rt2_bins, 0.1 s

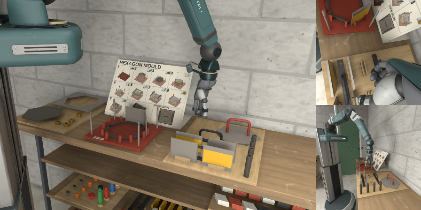R 575 58 168, -10 -59 -80, 12 79 -60, 23, tips 15 36 124, 24 74 97, 5 75 103. Base. Camera 96 -760 553, 32 88 -35, 94 -33 3

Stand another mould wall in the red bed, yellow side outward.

0 134 116 127 128 128 107 193 128 128 128 128 128 128 128 128 128 128 128 128
